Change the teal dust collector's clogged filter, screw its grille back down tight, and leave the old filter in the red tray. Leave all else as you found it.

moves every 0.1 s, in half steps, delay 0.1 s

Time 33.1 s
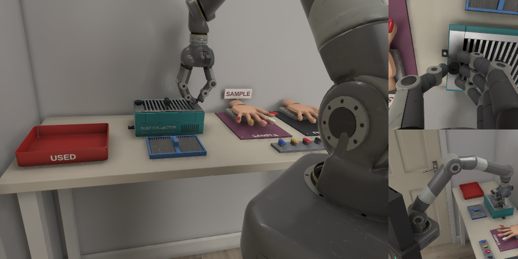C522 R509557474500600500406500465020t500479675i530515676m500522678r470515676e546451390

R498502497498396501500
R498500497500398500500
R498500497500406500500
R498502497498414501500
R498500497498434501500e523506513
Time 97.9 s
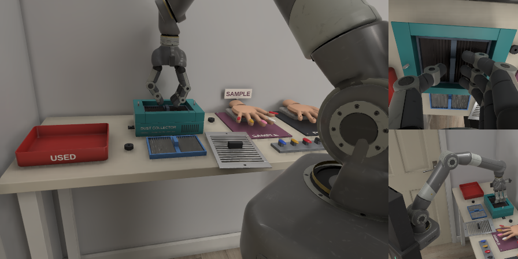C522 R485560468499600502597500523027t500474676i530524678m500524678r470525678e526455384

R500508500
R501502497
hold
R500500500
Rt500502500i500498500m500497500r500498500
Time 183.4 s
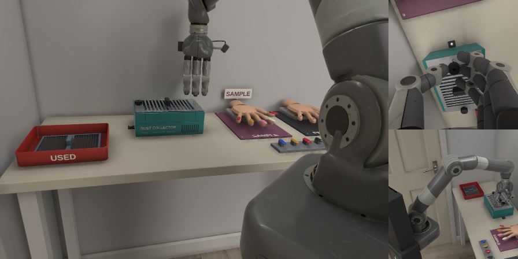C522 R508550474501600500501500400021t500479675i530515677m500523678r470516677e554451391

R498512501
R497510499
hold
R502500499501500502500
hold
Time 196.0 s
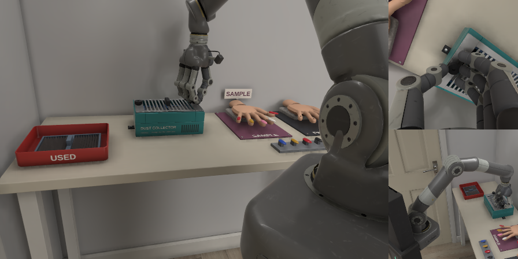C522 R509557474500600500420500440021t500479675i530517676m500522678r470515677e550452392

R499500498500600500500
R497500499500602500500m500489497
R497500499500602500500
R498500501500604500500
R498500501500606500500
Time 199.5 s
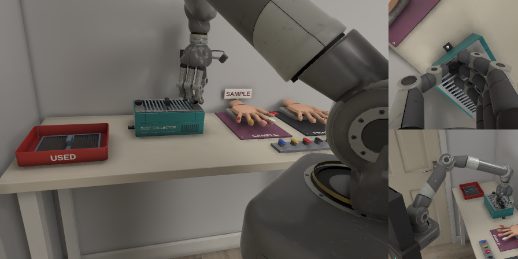C522 R509557474500600500454500411020t500479676i530515676m500522679r470513676e502469377

R499500498500476500500t500498500i500503500m500502500r500503500
R499502498500458500500t500497500i500505500m500503500r500505500
R500500500500430500500t500496499i500505500m500505499r500505500
R500500500500404500500t500494499i500507501r500509501
R500500500500394500500i500506501r500509501
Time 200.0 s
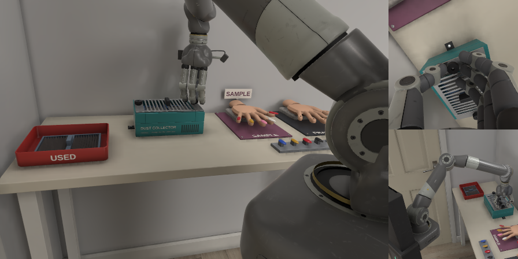C522 R508557474500600500487500401027t500475676i530519676m500525679r470517676e504467377

R502500499500394500500t500497500i500505501m500501500r500507501
R500498500500394500500r500504501
R500498500500392500500i500502501m500499500
R500500500500392500500
R500500500500394500500
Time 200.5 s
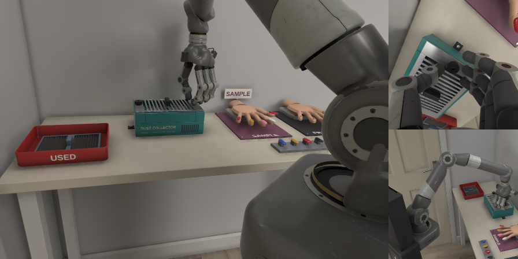C522 R508557474500600500578499438034t500470675i530526677m500528678r470526678e514459379

R500500500500394500500
R500498500498394501500
R502500499498394501500
R500500500501394502500
R500500500501394502500
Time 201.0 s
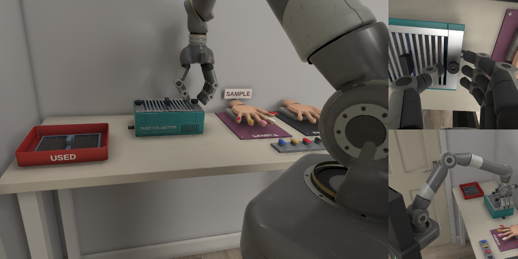C522 R508557474501600500593500536034t500470675i530527678m500527678r470526678e524455382

R500500500500394500500
R502500499500394500500
R502500499500392500500
R500498500500392500500
R500500500500394500500
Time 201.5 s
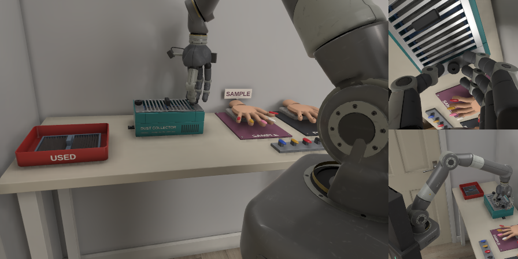C522 R508557473500600501506499600033t500470675i530527678m500527678r470526678e534452385

R500500500500394500500
R500500500500394500500
R500500500500396500500
R502500499499398498500
R502500499499398498500
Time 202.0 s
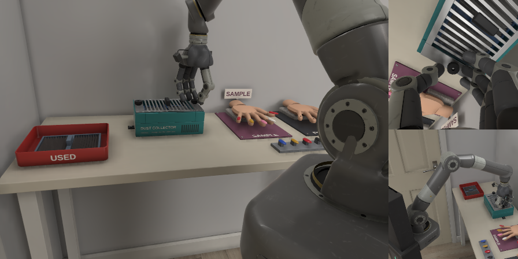C522 R508557474500600501424499565033t500470675i530527678m500527678r470526678e540451387

R500500500498400501500
R500500500498400501500
R500500500500398500500
R500500500500398500500
R500500500500398500500
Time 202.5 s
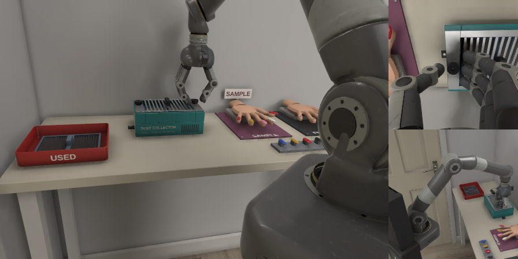C522 R508557473500600500404500473033t500470675i530527678m500527678r470526678e546451390

R500500500500398500500
R500500500500398500500
R500500500500402500500
R501500502500408500500
R500500500498420501500e525508512
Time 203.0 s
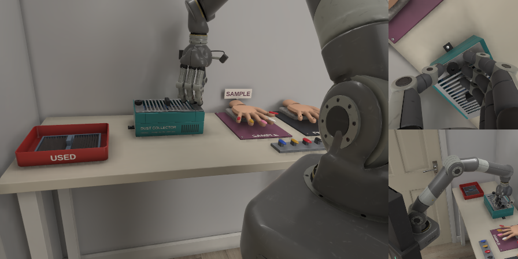C522 R508557473500600500468500405033t500470675i530527678m500527678r470526678e552452392

R500500500498452501500
hold
hold
hold
R500500500502502499500t500504500i500495500m500495500r500496500
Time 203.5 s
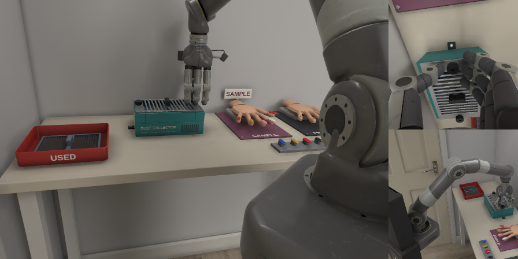C522 R508557474500600499506499400033t500470675i530527678m500527678r470526678e555453394

R497500499502504499500t500510500
R499500498502506499500i500495500m500495500r500496500
R500500500500506500500t500504500i500495500m500495500r500496500
R502500499500506500500t500498500i500495500m500499500r500496500
R502500499500510500500r500496500
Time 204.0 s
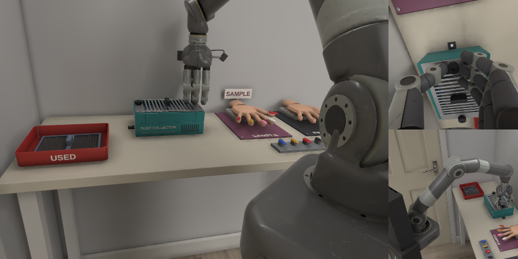C522 R508557474500600500503500400023t500476676i530521678m500522678r470522678e555453394

R500500500500528500500t500505498i500499499m500498499r500500499
R500500500500550500500t500511497i500498499m500495499r500499499
R500500500500574500500t500514496i500497498m500493498r500497499
R499500498500592500500r500497499
R499500498500598500500i500497499m500492497r500497499
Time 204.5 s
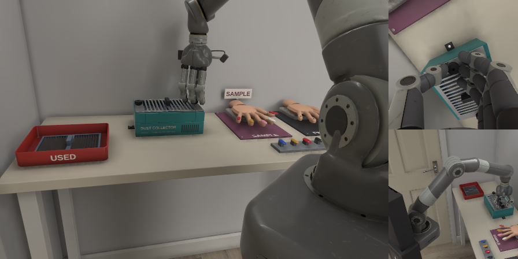C522 R509557474500600500456500410020t500479675i530516677m500522678r470518677e551452392

R498500497500600500500
R498500497500604500500m500491497
R496500498500604500500
R497500499500604500500
R497500499500606500500
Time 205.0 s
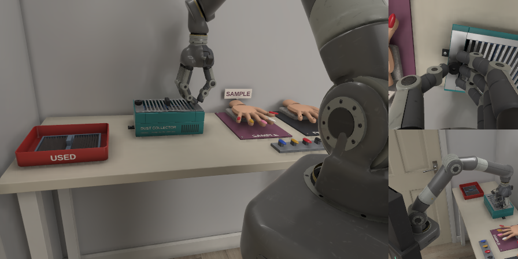C522 R509557474500600500403500477020t500480675i530514676m500522678r470516676e547452390

R497500499500608500500
R497500499500606500500
R497500499500606500500
R498500501500606500500
R498500501500606500500
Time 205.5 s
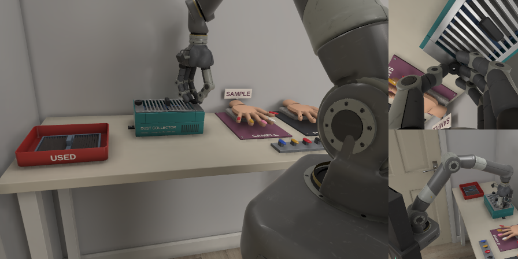C522 R508557473500600499430501571020t500480675i530514676m500522678r470516676e540452387

R498500501502604499500
R499500503502604499500
R501500502500606500500
R501500502500606500500
R501500502500606500500
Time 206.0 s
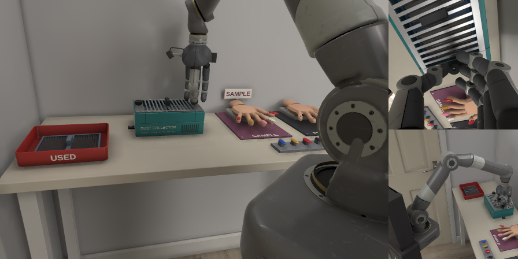C522 R508557473500600499524501597020t500480675i530514676m500522678r470516676e533452385

R501500502502606499500
R503500501502606499500
R503500501500606500500
R503500501500606500500t500509497m500490497r500499500
R502500499499606498500e474508493
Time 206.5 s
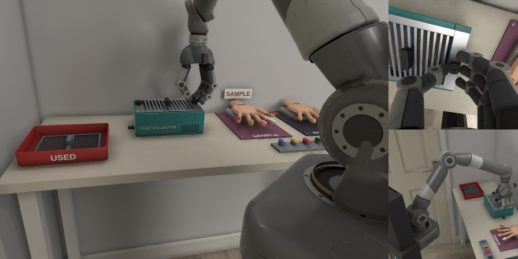C522 R508557474499600500595501530020t500480675i530514676m500522678r470516676e525454382

R502500499499606498500
R502500499500606500500
R501500497500606500500
R501500497500606500500
R501500497499604498500
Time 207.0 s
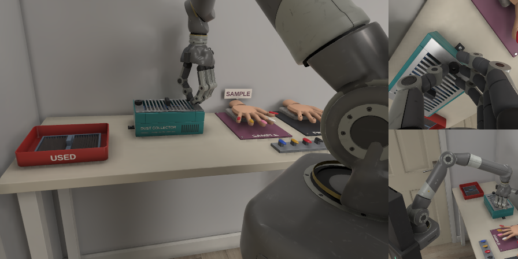C522 R508557474500600501568501426019t500479675i530514676m500522678r470515676e514459379

R501500497499604498500
R501502497500606500500
R501500497500594500500
R499500498498578501500m500490497
R499502498498570501500e466534496
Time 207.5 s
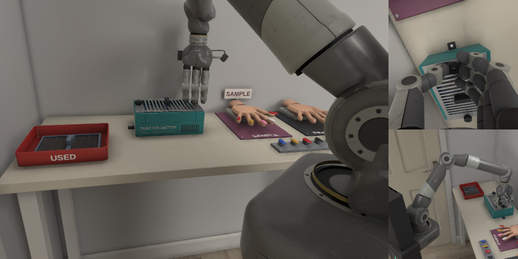C522 R508557474500600501486501401019t500479675i530514676m500522678r470515676e506464377

R498500497500546500500
R498500497499516498500i500499500
hold
Rt500510497
Rt500508497m500491497
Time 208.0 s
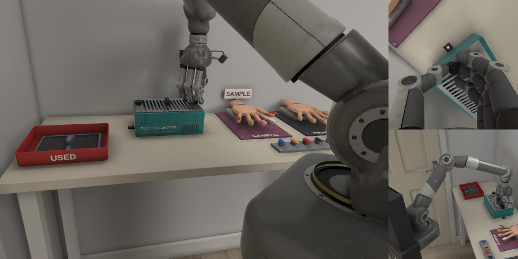C522 R509557474501600500453501412019t500479675i530513676m500522678r470515676e501469377

R499500498500496500500t500504499m500496499e494506499
R499500498500492500500t500499500i500501500m500501500e492510498
R498502497500478500500t500498500i500503500m500502500r500502500
R499502498498462501500t500497500i500504500m500503500r500504500
R499500498498434501500t500497499i500505500m500504500r500505500
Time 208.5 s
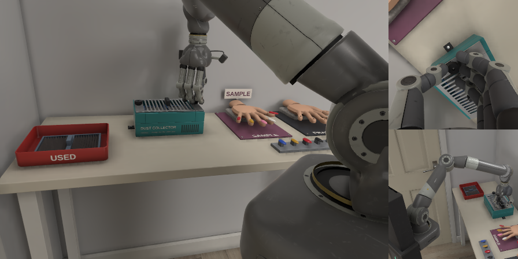C522 R508557474501600500464501407023t500477676i530514676m500523678r470516676e501469377

R498500501500408500500t500495500i500509501m500504500r500508501
R500500500501396502500t500495500i500509502r500507502
R502500499501394502500t500496500r500506501
R503498501500394500500t500498500i500504501r500504501
R500498500500392500500
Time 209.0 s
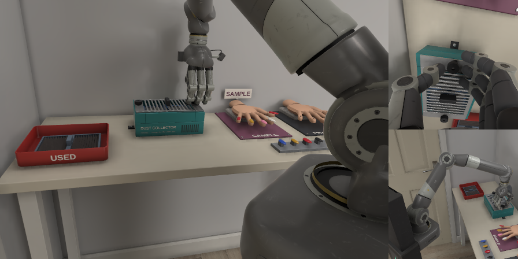C522 R508558473500600500542500409033t500471676i530524678m500527679r470524677e509462378

R500500500500394500500i500502500
R500500500500394500500
R500500500500394500500
R500500500500394500500
R500498500501394502500
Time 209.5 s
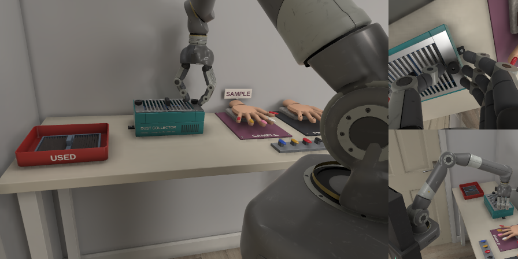C522 R508558473500600500599500490034t500471676i530527678m500527679r470527678e520456381

R500498500501394502500
R502500499500394500500
R500500500500394500500
R500500500498394501500
R502500499500394500500
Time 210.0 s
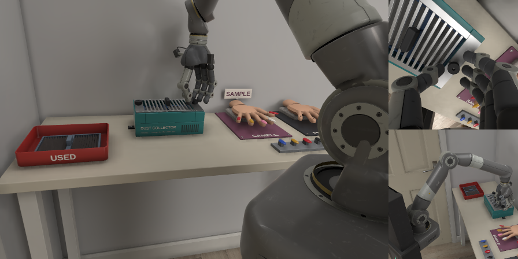C522 R508557474500600500560500580034t500471676i530527678m500527679r470527678e529453383

R501500502500394500500
R500500500500394500500
R500500500500394500500
R500500500500394500500
R500500500500394500500
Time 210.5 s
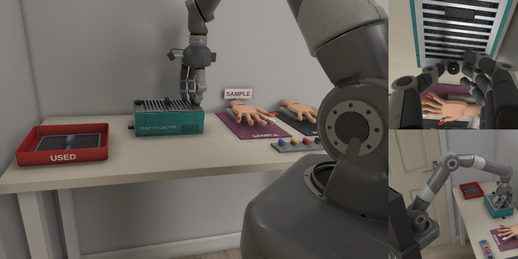C522 R508557474500600500462500592034t500471676i530527678m500527679r470527678e536452386

R500500500500394500500
R502500499500394500500
R500500500499394498500
R500500500499394498500
R500500500498394501500
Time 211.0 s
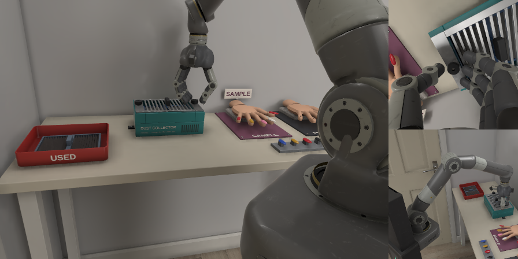C522 R508557474501600500401501515034t500471676i530527678m500527679r470527678e543452389

R500500500498394501500
R500500500500398500500
R500500500500398500500
R500498500500398500500
R500500500500400500500
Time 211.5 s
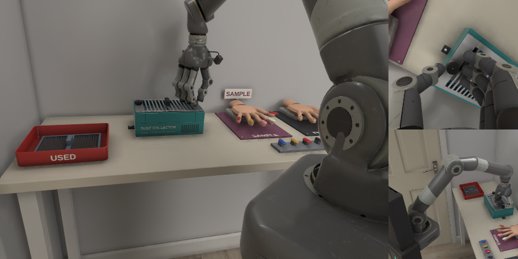C522 R508557473501600500435500424034t500471676i530527678m500527679r470527678e549452391

R500500500500400500500
R500500500498422501500
R500500500498464501500
R500500500500492500500
R499500498
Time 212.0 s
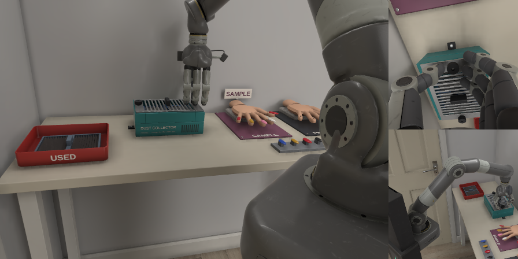C522 R508557474500600500504500400034t500471676i530527678m500527679r470527678e554453393

hold
Rt500505500i500496500m500494499r500496500
R500500500501504502500
R500500500501506502500t500505500i500496500m500494500r500496500
R502500499500504500500t500505500i500496500m500495500r500496500
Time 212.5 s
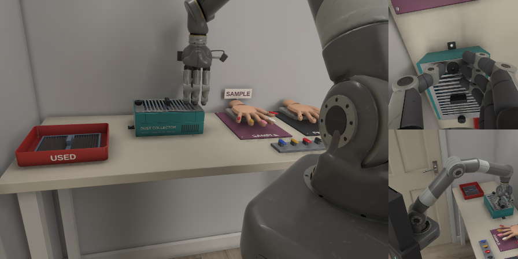C522 R508557474500600500503500400027t500473676i530524678m500524678r470524678e554453393

R500500500500504500500t500505500i500496500m500496500r500496500
R500500500500508500500t500499500i500496500m500499500r500496500
R500500500500520500500t500502499i500501500m500498499r500501500
R500500500500538500500t500507497i500499499m500496498r500499499
R502500499500560500500t500512496i500497499m500494498r500497499
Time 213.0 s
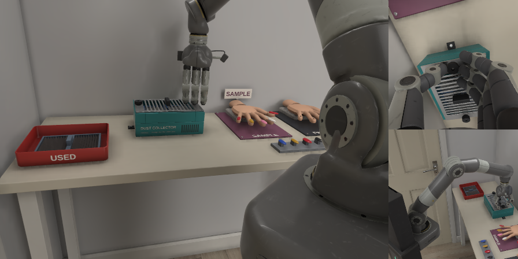C522 R508557474500600501493501400023t500475676i530520678m500521678r470519678e553453393

R500500500500584500500t500512496m500493498
R499500498500598500500i500497499r500497499
R501500497500600500500i500497499m500491497r500498499
R499500496500602500500r500498499
R498500497498604501500
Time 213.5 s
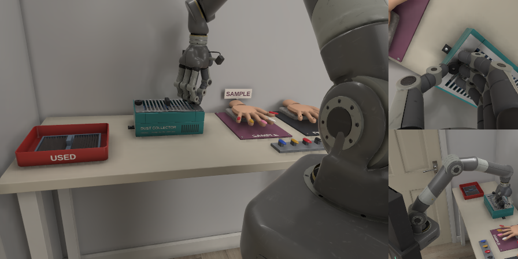C522 R509557474500600501418500442020t500479675i530516676m500522678r470516676e547451390

R499500498498604501500m500490497r500499500
R499500498500606500500
R499500498499606498500
R499500498500606500500
R497500499500606500500
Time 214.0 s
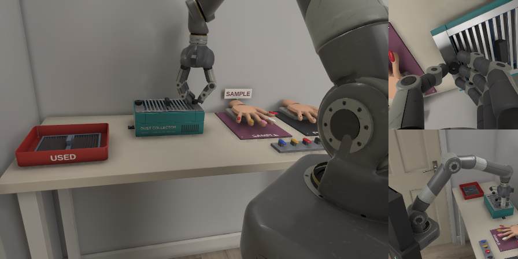C522 R509557474500600500404500530020t500479675i530515676m500522678r470515676e542451388

R499500498500606500500
R500500500500606500500
R500500500500604500500
R500500500500604500500
R500500500500606500500
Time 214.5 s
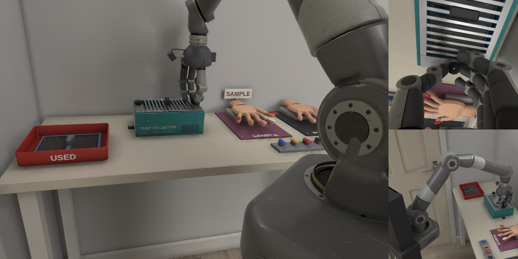C522 R508558473500600500485500599020t500479675i530515676m500522678r470515676e534452385

R500500500500606500500
R500500500499606498500
R500500500499606498500
R501500502500604500500
R503500501502604499500
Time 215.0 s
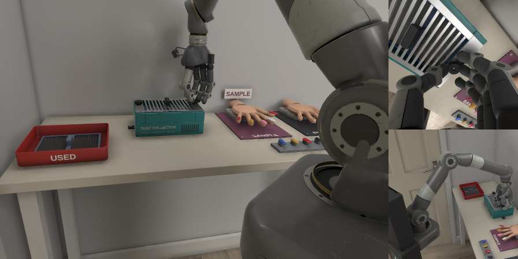C522 R508558473500600499570501571020t500479675i530515676m500522678r470515676e527454383

R502500499502606499500
R502500499500606500500
R502500499500606500500
R502500499499606498500
R502500499499606498500
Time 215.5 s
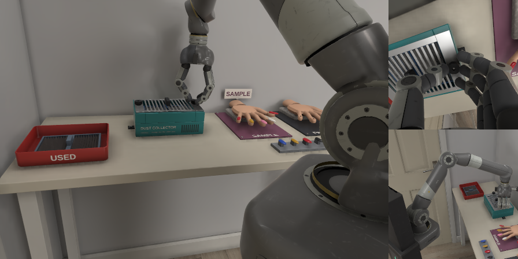C522 R508558474500600500595500468020t500479675i530515676m500522678r470515676e517458380

R502500499500606500500
R501500497500604500500
R501500497500604500500
R501500497500606500500t500509497m500489496
R501500497500606500500
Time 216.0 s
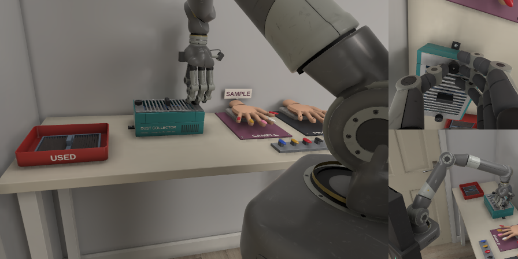C522 R508558474500600501532501405020t500479675i530515676m500522678r470515676e509463378

R501500497497606499500
R501500497497590499500
R501502497500548500500
Rt500508497m500491497
Rt500504499i500502501m500493498r500502501
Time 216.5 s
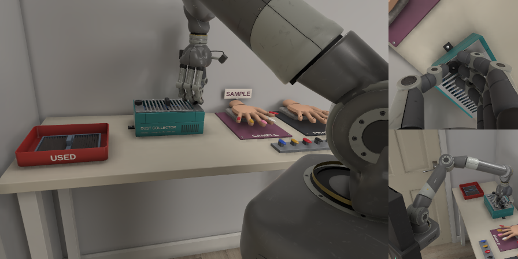C522 R508557474500600501452501412018t500479675i530515676m500520678r470515676e500471376

Rt500502500i500503501m500494499r500503501
Rt500501500i500502501m500496499r500501501
R499504498497496499500t500501500i500499500m500499500r500499500e497506502
R500504500497486499500t500500499i500499499m500501499r500499499e491512501
R500504500500470500500t500498499i500501499m500503499r500501499
R501504497500452500500t500497500i500503500m500504500r500504500
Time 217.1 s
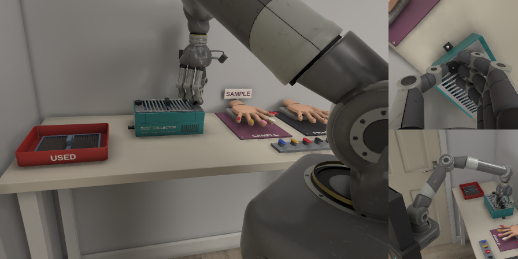C522 R508557474500600500456500410020t500478676i530516677m500521678r470516677e499472376

R501502497498430501500t500494500i500507500m500506500r500507500
R500502500498416501500t500494500i500508501m500504500r500508501
R500502500500414500500t500494500i500507501m500502500r500507501
R500500500500414500500t500497500
R500498500500414500500i500503501r500503501
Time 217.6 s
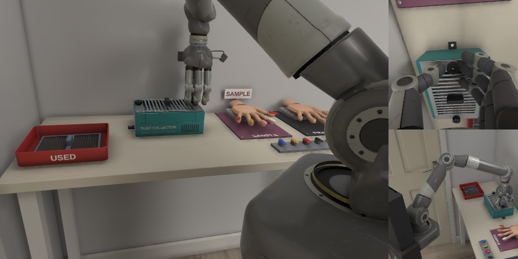C522 R508558473500600500521500402032t500472675i530524677m500527678r470524677e505465377

R500498500500426500500
R500500500500462500500
R500500500501490502500
hold
hold
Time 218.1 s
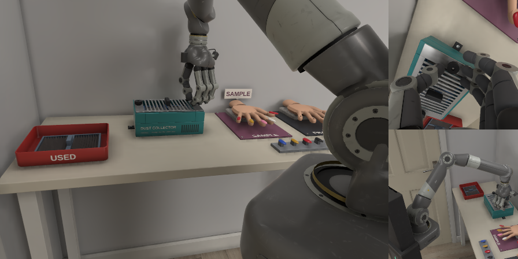C522 R508558474499600500566500425033t500470675i530527678m500527678r470527678e511461378

R500500500499502498500t500506500i500494500m500494500r500494500
R501502502501504497500t500511500i500489500m500489500r500489500
Ri500489500m500489500r500489500
R500500500500504500500t500501500i500501500m500501500r500500499
Rt500506497i500500499m500497498r500500499
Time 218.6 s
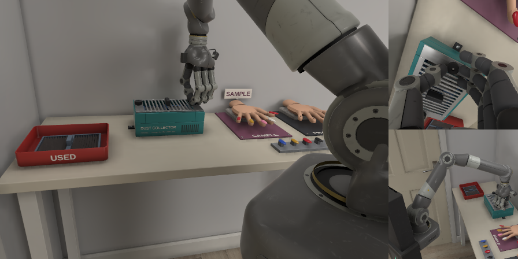C522 R508558474500600500565500424022t500477676i530518678m500521679r470518678e510462378

R500502500500502500500t500514493i500497497m500493496r500497497
R500500500500504500500t500518492i500492497m500490496r500493497
R502500499500506500500t500516494i500494498
R502500499500518500500t500516494i500495499m500487496r500495499
R503500498500530500500m500486496
